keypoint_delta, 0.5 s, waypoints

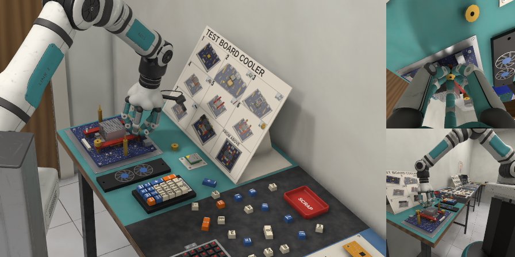R -116 1033 1532, -20 98 -5, -74 -18 -65, 15, tips 0 -15 146, 15 -3 146, 8 13 147, -10 13 147, -15 -5 147. Base. Camera 1085, 2 56 83, 100 -4 0

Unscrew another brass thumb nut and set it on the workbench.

R500496499505501501495499499t500499500i501500500m500501500r499501500l499500500 B500500500
